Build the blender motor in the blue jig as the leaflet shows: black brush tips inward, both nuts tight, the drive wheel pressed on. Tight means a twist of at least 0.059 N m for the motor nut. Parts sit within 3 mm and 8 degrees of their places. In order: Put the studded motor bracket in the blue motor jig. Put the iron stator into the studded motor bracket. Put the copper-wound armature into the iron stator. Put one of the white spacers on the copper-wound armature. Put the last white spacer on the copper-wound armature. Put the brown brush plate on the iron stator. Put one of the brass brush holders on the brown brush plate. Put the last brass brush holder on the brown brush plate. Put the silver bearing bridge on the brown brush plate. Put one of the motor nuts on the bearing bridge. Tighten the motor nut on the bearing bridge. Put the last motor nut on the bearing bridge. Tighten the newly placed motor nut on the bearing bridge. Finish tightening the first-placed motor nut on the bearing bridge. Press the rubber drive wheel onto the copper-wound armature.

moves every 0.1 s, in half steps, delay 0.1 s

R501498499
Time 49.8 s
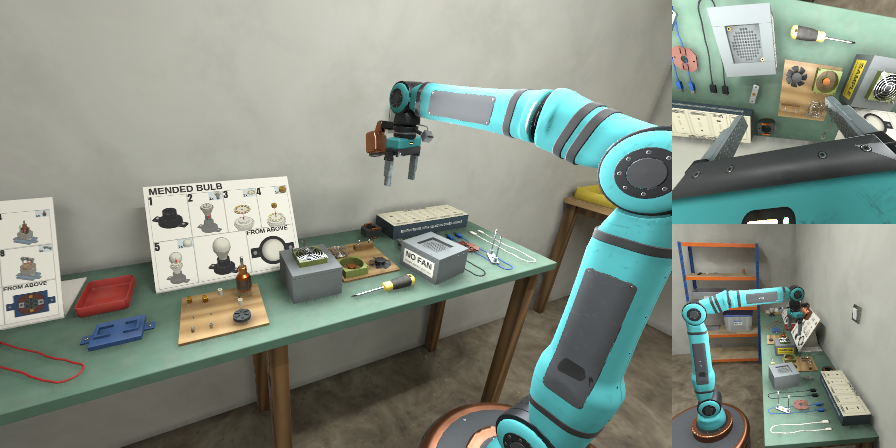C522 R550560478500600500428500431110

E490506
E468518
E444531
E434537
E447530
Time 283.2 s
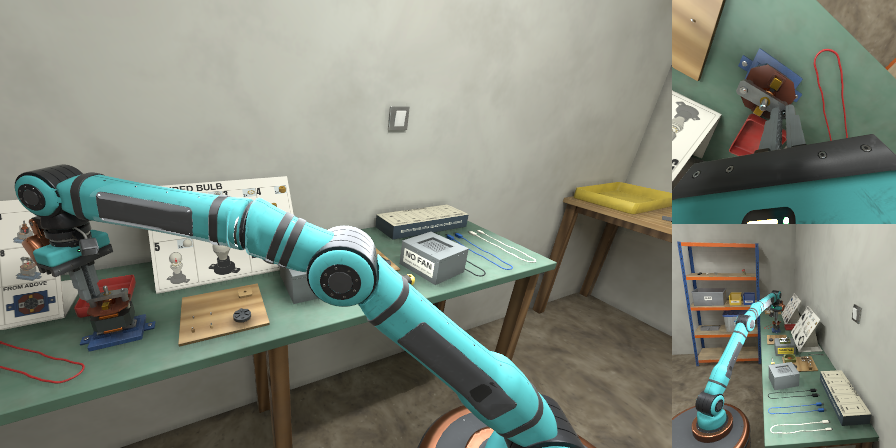C522 R372603389500600500447500415008

R503496500500664500500
R503496500500662500500
R503496499500662500500
R502496499500662500500
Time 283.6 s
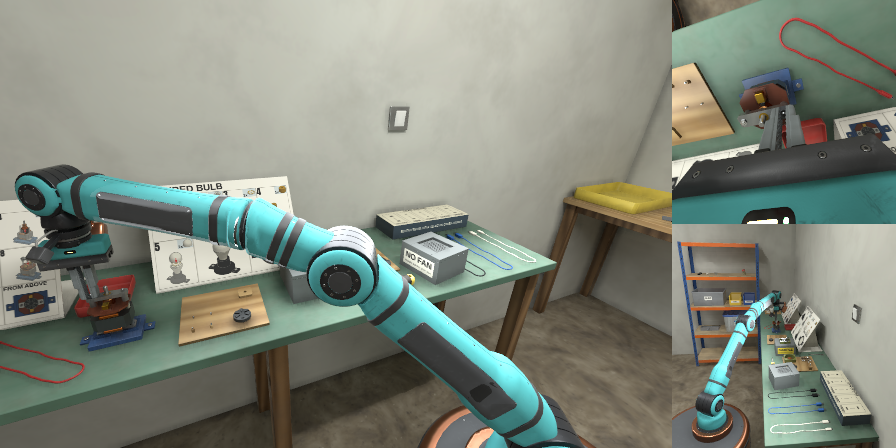C522 R372603389500600500402500483008

R502496500500662500500
R502496500500662500500
R502496499500662500500
R502496499500662500500
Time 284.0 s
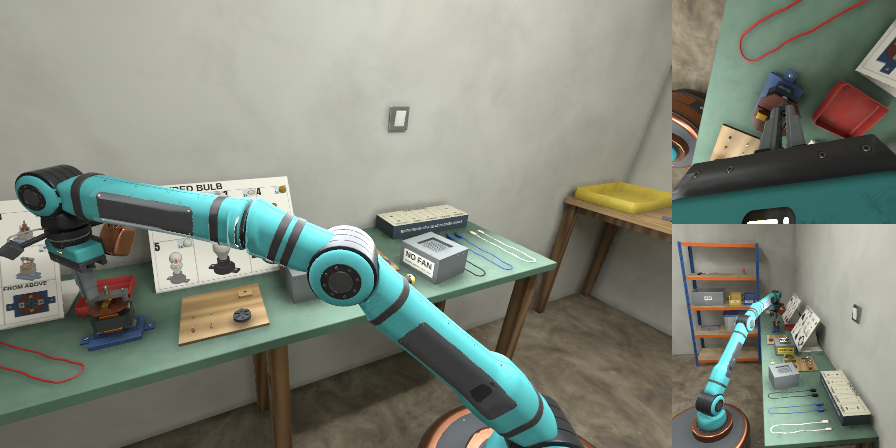C522 R372603389500600500415500552008

R503496500500656500500
R503496499500618500500
hold
hold
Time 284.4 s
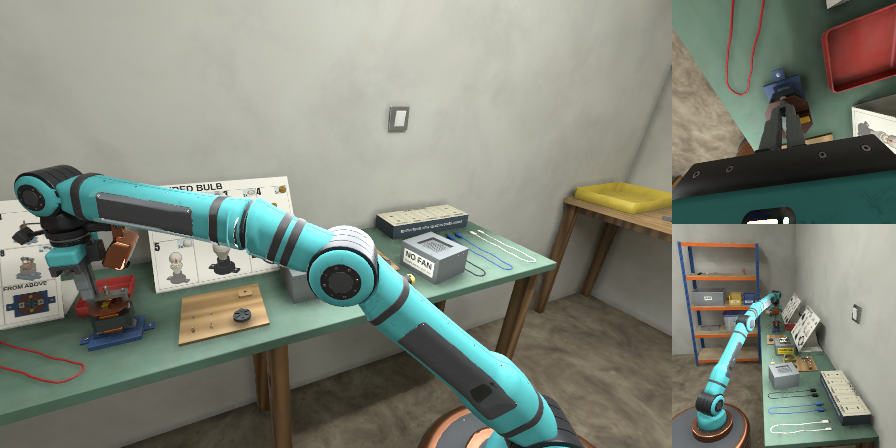C522 R372603389500600500477500597008

hold
hold
hold
R502496500500500502507
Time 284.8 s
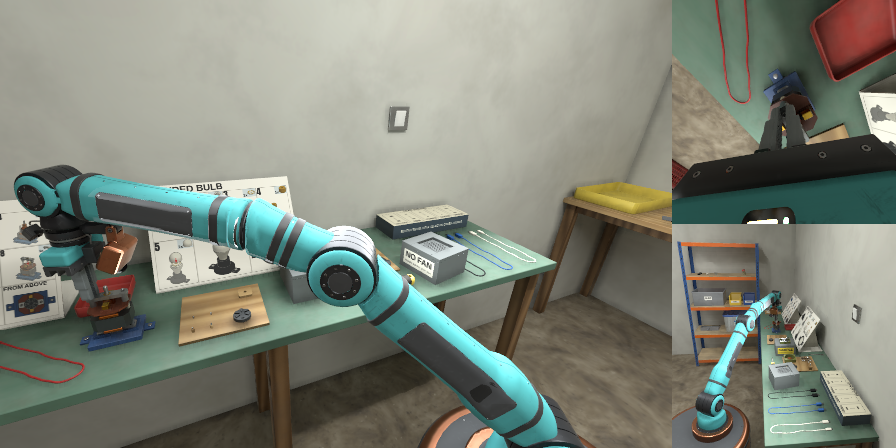C522 R372603389500600500491500600008

hold
hold
R502496500500500500500
R504496500500492500500
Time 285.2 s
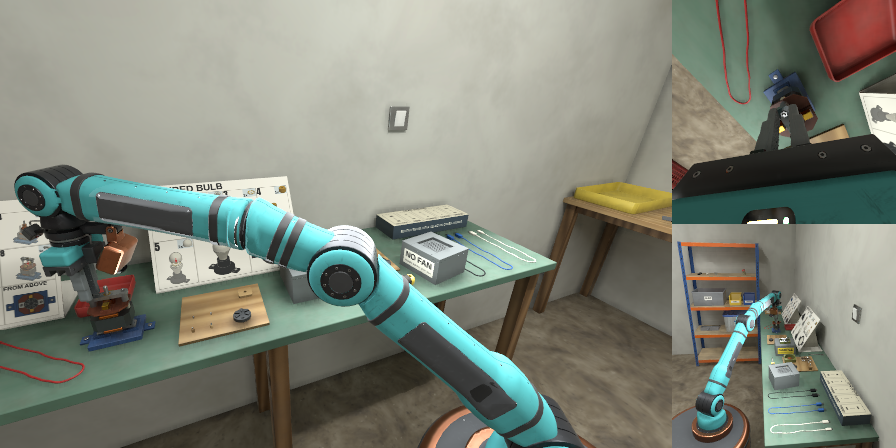C522 R372603389500600500491500600015

R502496500500454500500
R504496498500408500500
R504496499500370500500
R504496499500350500500
